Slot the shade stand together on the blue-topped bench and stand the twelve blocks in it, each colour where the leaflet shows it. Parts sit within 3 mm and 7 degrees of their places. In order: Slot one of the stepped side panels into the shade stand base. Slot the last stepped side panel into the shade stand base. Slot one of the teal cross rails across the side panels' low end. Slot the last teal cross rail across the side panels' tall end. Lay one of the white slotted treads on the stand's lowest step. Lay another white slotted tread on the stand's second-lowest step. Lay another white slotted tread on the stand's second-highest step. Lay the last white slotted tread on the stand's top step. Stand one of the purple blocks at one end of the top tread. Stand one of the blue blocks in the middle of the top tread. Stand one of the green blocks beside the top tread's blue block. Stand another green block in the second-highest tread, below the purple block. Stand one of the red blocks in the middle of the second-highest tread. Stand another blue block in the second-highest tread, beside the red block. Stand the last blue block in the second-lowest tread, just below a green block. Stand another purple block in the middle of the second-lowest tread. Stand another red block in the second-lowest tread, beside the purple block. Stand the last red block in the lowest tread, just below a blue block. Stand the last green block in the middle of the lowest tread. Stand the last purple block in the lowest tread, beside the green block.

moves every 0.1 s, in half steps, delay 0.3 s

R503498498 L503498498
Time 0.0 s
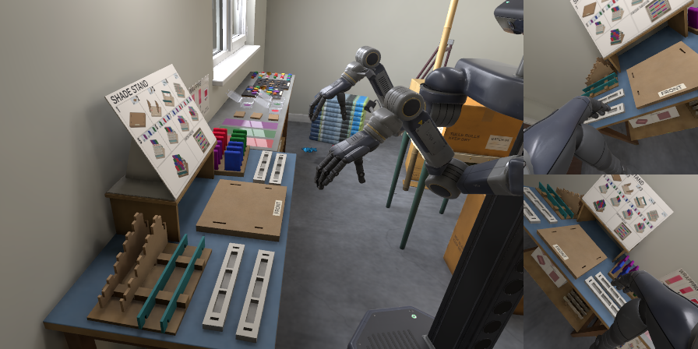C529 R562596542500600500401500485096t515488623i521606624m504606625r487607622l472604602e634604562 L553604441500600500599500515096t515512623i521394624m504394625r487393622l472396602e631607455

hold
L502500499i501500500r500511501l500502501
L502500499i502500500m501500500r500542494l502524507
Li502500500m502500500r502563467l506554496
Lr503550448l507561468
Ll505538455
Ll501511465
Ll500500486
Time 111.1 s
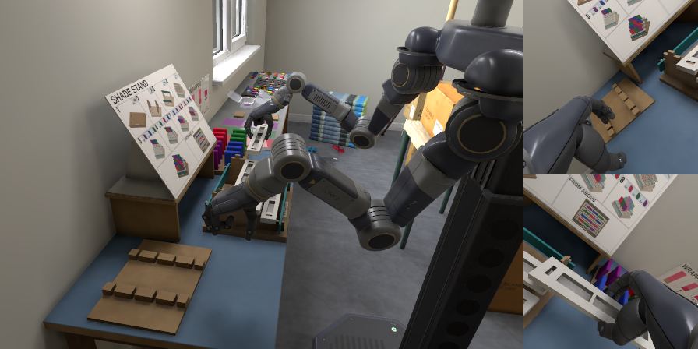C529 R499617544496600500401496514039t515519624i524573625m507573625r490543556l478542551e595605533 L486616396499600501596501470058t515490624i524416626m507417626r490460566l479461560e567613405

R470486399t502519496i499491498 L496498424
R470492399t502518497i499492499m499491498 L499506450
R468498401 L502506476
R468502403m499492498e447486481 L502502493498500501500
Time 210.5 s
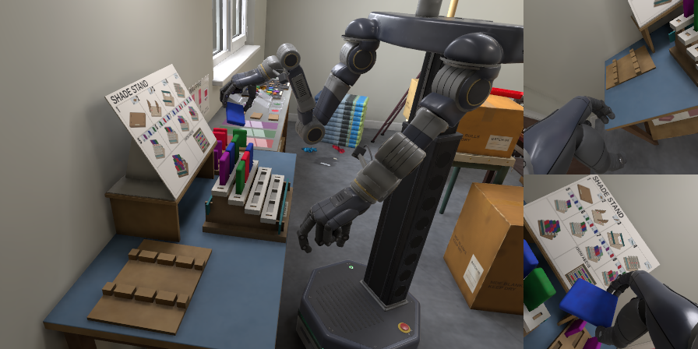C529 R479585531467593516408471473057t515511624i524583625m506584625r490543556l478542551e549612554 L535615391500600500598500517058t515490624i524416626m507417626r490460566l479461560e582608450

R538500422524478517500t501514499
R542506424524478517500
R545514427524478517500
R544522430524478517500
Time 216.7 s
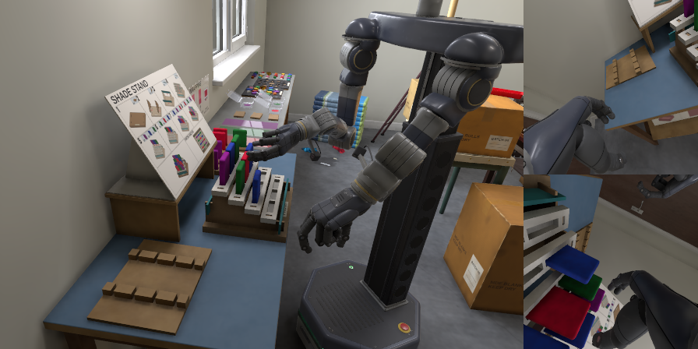C529 R497602479404525512487499401076t515501625i524592626m507592625r490540566l479539559e582620560 L535615391500600500598500517058t515490624i524416626m507417626r490460566l479461560e582608450

R449472591494498469500t500509500i500495500m500495500e444494513
R450472592494496469500t500502500i500495500m500496500e426490522
R454482597494496467500t500503500
R457492597494496467500t500502499i499497499m500497499
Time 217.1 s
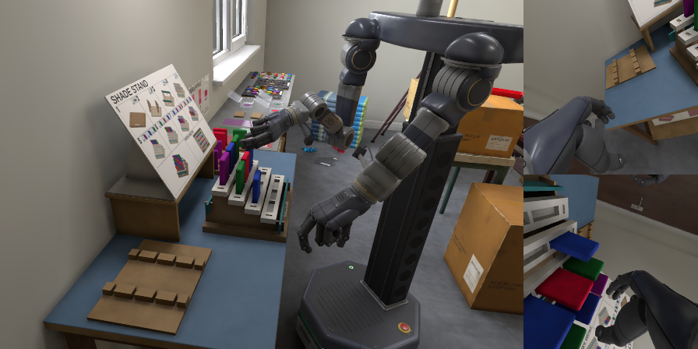C529 R491598488407536511488498401054t515512625i524581626m507580625r490540566l479539559e578620559 L535615391500600500598500517058t515490624i524416626m507417626r490460566l479461560e582608450

R462504598494498469500t500510498i499495499m500494499r500500498l500500498
R468514599494498469500t500501500i500501500m499500500r500501500l500500501
R471524599494496469500m500502501r500500501l500500501
R472532598495496471500r500500501
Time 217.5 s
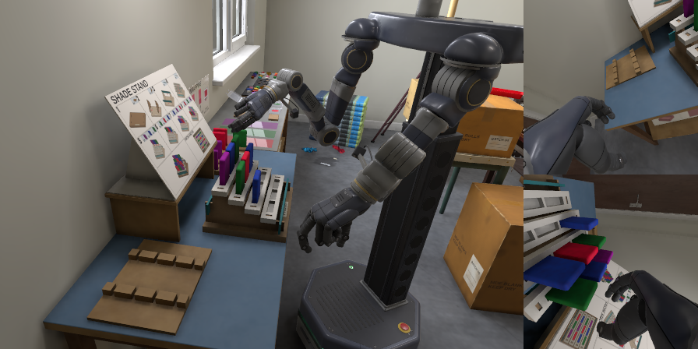C529 R480595509418557507489497401042t515518625i524574626m507575625r490540566l479539559e564617565 L535615391500600500598500517058t515490624i524416626m507417626r490460566l479461560e582608450

R475538595495498471500
R477544594497498470500
R476548592497498470500
R473552589495498471500
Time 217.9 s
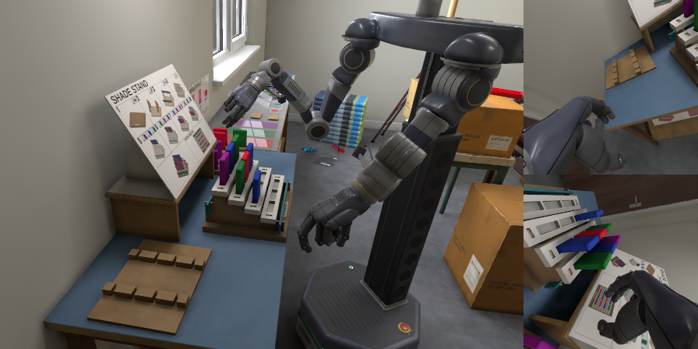C529 R474599531433574502491494401039t515520624i524574625m506574625r490540566l479539560e558614572 L535615391500600500598500517058t515490624i524416626m507417626r490460566l479461560e582608450

R470554585495498468500e465466540
R463556580495498468500
R457558572495498471500
R454558561496498472500
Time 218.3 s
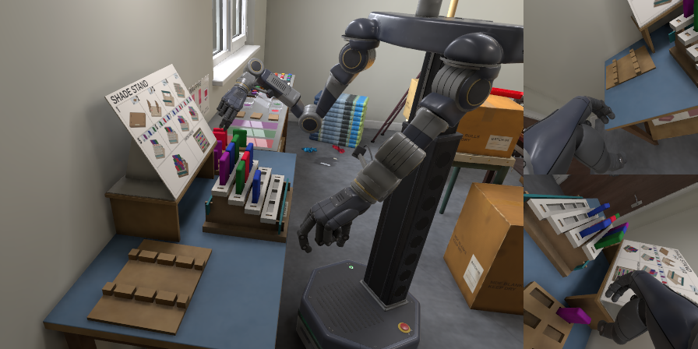C529 R468612554454589497492492401040t515520624i524575625m507574626r490540566l479539560e553610579 L535615391500600500598500517058t515490624i524416626m507417626r490460566l479461560e582608450

R462550542498498478500
R476540524499500486500
R490524510
R500508503502500499500
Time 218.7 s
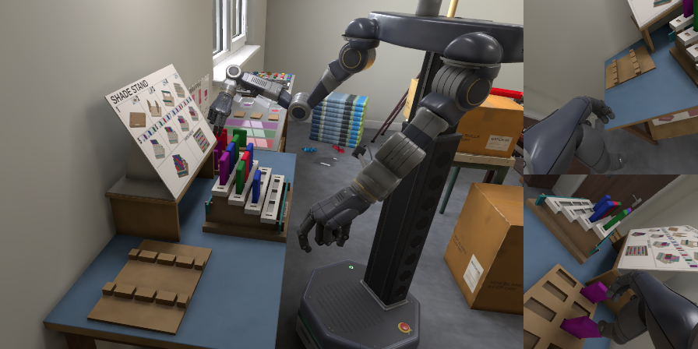C529 R461623568474596492492490401040t515520624i524575625m506574626r490540566l479539560e541599587 L535615391500600500598500517058t515490624i524416626m507417626r490460566l479461560e582608450

hold
hold
hold
hold
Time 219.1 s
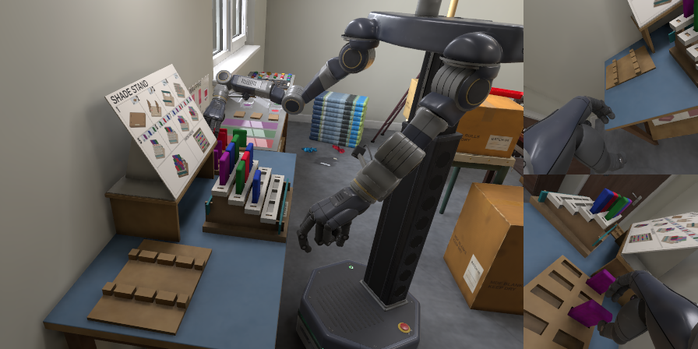C529 R456631573483598491491489401040t515520624i524575625m506574626r490540566l479539560e536594588 L535615391500600500598500517058t515490624i524416626m507417626r490460566l479461560e582608450

hold
R502498499
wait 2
R503512498t500503500i500498500m500497500
R502528496t500512500i500489500m500488500
R503532498t500513500i500488500m500487500
R502526499t500511500i500488500m500489500
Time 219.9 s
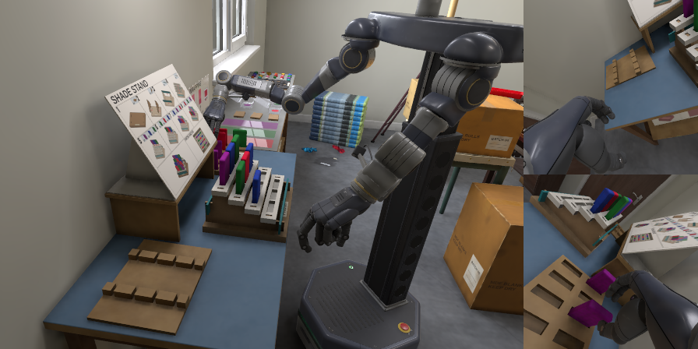C529 R456631573483598491491490401040t515520624i524575625m506574626r490540566l479539560e536594588 L535615391500600500598500517058t515490624i524416626m507417626r490460566l479461560e582608450

R502514499t501510498i499495499m500495498r500500499l500500499
Rt502523491i498489496m499489494r500500497l501500497
Rt504532485i498486494m499484492
Rt503528488m499485493r500500497l501501497
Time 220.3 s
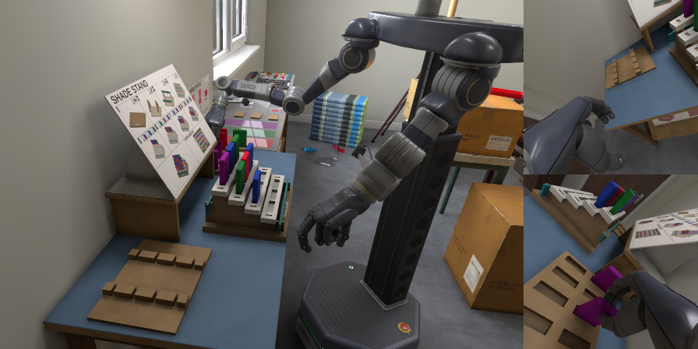C529 R456638573483598491491490401016t515532625i524563626m507562626r490540566l479539560e537595587 L535615391500600500598500517058t515490624i524416626m507417626r490460566l479461560e582608450

Rt503527488m499484493r500500497l501500497
R503494500t503525489m498485493r500500497l500500498
R503482500t502524490i497488496m499486494r500500497l500500498
R505466496t502522491i498489496m499487494r500500497l500500498
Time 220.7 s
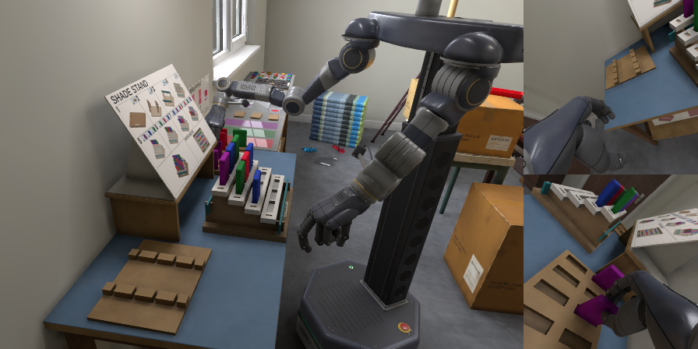C529 R456638573483598491492490401011t515535624i524561625m507561625r490540563l479539557e537595587 L535615391500600500598500517058t515490624i524416626m507417626r490460566l479461560e582608450

R515450486500508503500t502520492i498490497m499488495l500501498
R525440473498516501500t502519493m499489496r500501498l500501498
R538436455498526501500t501518493i498491497
R546434441498534501500i499491497m500490496r500501498l500501499e549546482
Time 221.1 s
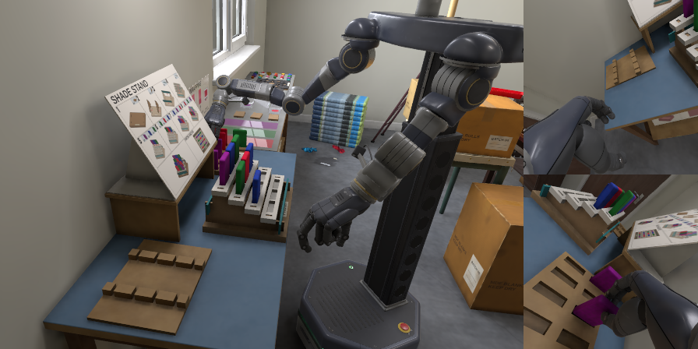C529 R456635573483598491492490401012t515535624i523561625m507561625r490540559l479539554e537595587 L535615391500600500598500517058t515490624i524416626m507417626r490460566l479461560e582608450

R549432436498536501500t501517494r499501499l500501499
R551430435498536501500t501516494i499492497m499491496
R549430433498536501500r499501499
R548430432498538501500r500502499
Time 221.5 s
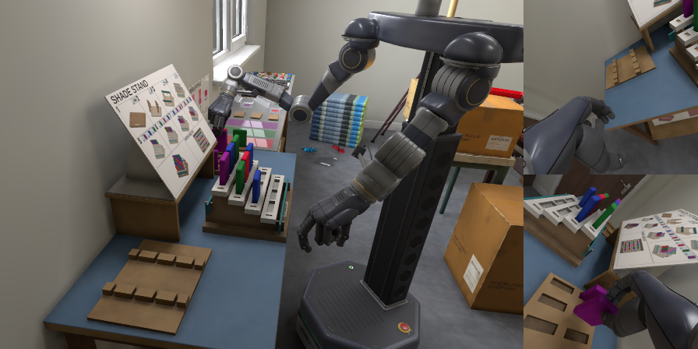C529 R462623565480598494477489403012t516534624i523561625m507561625r490541558l479540552e546604584 L535615391500600500598500517058t515490624i524416626m507417626r490460566l479461560e582608450

R549430429498538501500t501518493i499492497
R547430427498536501500t501521492i499490497m499489495
R546432426498536501500t501522492
R545434424498538501500t502523491i499489496m500488494
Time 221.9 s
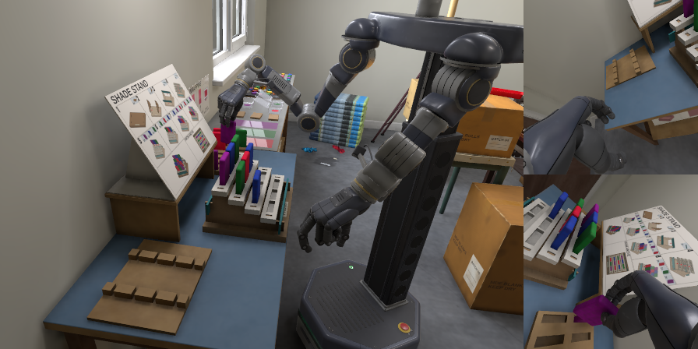C529 R473606549478597500448488416012t515534624i523561625m506561625r490542556l478541551e552610578 L535615391500600500598500517058t515490624i524416626m507417626r490460566l479461560e582608450

R545440421498538501500
R546446419498536501500t501522492m500488495
R547456417498536501500t501521492i498491497m499489495
R550464418496536501500e429446464
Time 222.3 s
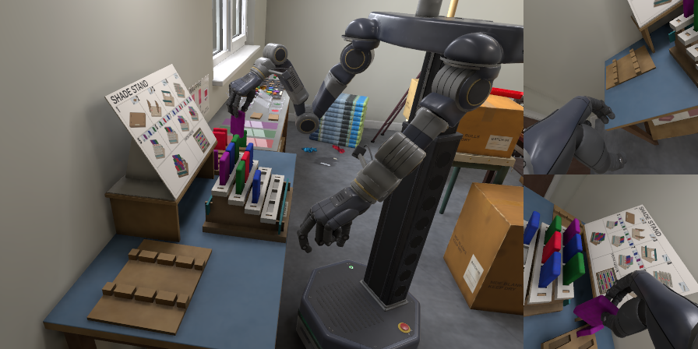C529 R483592533477597505426486434012t515534624i524561625m506561625r490543556l478541551e547609573 L535615391500600500598500517058t515490624i524416626m507417626r490460566l479461560e582608450

R544480433496528501500t501520493i498492498m499490496e416412522
R534496456498522501500t501519493e414384559
R528508471499518498500e427372552
R529508469499518498500t501517494i499493497m499491496e436372522
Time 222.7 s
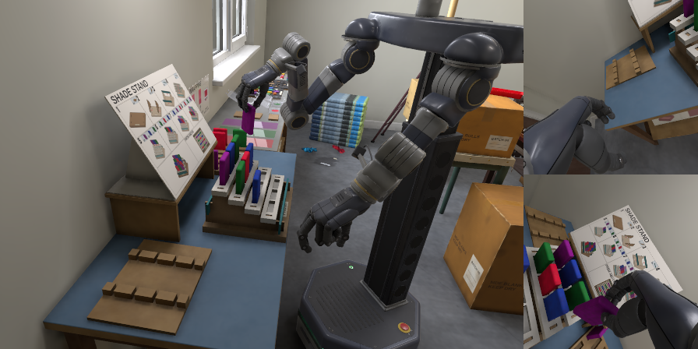C529 R493582515478597510411484457012t515534624i524560625m507560625r490543556l478541551e532600564 L535615391500600500598500517058t515490624i524416626m507417626r490460566l479461560e582608450

R537524453499524498500t501516495e443366479
R545544437499532498500e451362431
R539564434497536500500t501517494e471396401
R524576436496538501500t501518494e490450393
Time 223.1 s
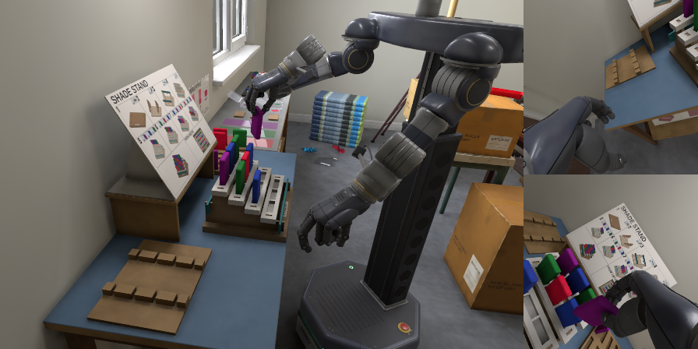C529 R499582506478597513406483471012t515534624i523560625m507561625r490543556l478541551e515573573 L535615391500600500598500517058t515490624i524416626m507417626r490460566l479461560e582608450

R508584443497536500500t501519493i499492498m499490496e502480402
R499586450498532501500e509492411
R492570463498524501500e509492437
R488550479497514500500e508488461
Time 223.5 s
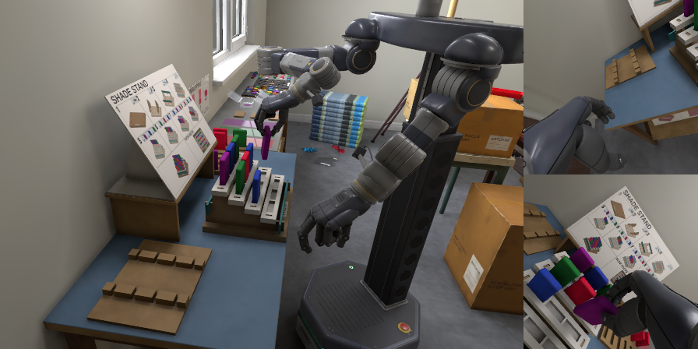C529 R507596492482597518402482496012t515533624i523560625m506561625r490543556l478541551e508552554 L535616391500600500598500517058t515490624i524416626m507417626r490460566l479461560e582608450

R491526492497506500500e503492485
Rt501517494i499493497m500491496e500496497
R502500503
R502498503500500500500
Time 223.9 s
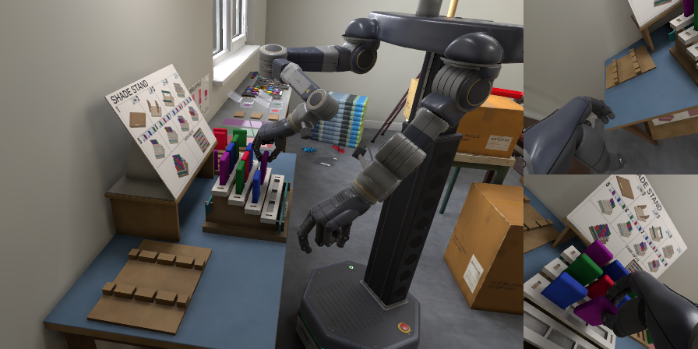C529 R505612483485597520403482514012t515534624i524560625m506560625r490543556l478541551e510549539 L535616391500600500598500517058t515490624i524416626m507417626r490460566l479461560e582608451

R501498502
R501504502t501519493i499492497
R501512502499500498500e500496500
R500514503e500490497
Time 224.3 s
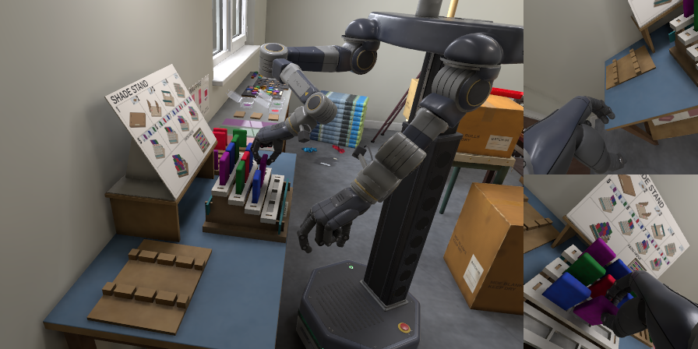C529 R504613483485597520403482515012t515533624i524560625m506560625r490543556l478541551e510549539 L535615391500600500598500517058t515490624i524416626m507417626r490460566l479461560e582608450

R500510503e501486494
R501508502e501490494
R501508502t501520493m500490496
R501510502
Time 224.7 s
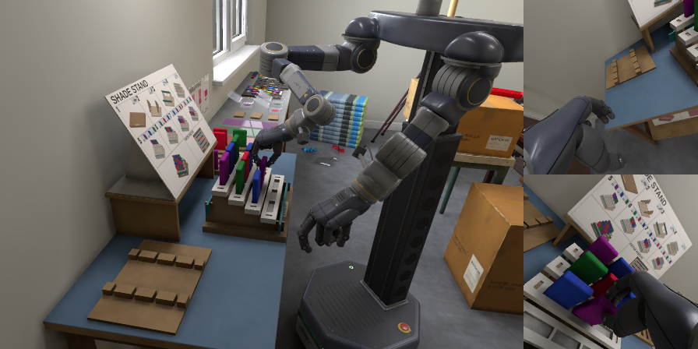C529 R504615483486597520403483515012t515534624i524560625m506560625r490543556l478541551e510548538 L535615391500600500598500517058t515490624i524416626m507417626r490460566l479461560e582608451

R501514502m499489495
R500512500t502520493m499489495
Ri498492498
hold
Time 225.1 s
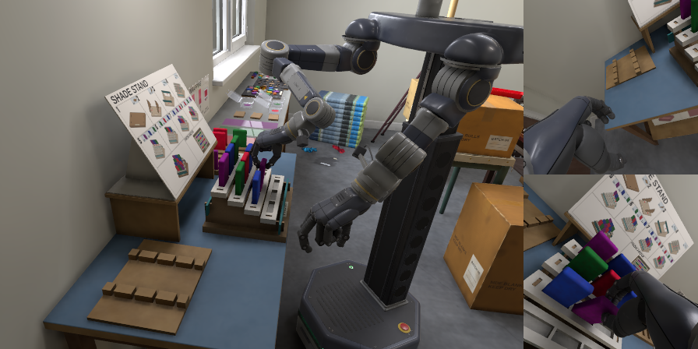C529 R504617484485597520403482516012t514534624i524560624m507561625r490543556l478541551e510547538 L535615391500600500598500517058t515490624i524416626m507417626r490460566l479461560e582608450

hold
Rt502519493
hold
Rt502518494m500490496
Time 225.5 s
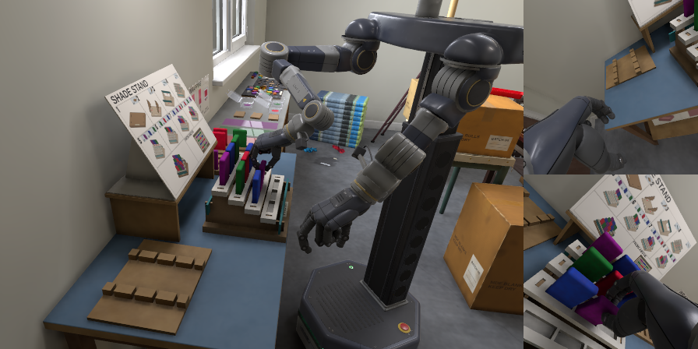C529 R504618483486597520403483515012t514534624i524561625m506561625r490543556l478541551e510548537 L535616391500600500598500517058t515490624i524416626m507417626r490460566l479461560e582608450

R501498504t502517494i499492497
Rm499491496
R502498503
Ri499493498
hold
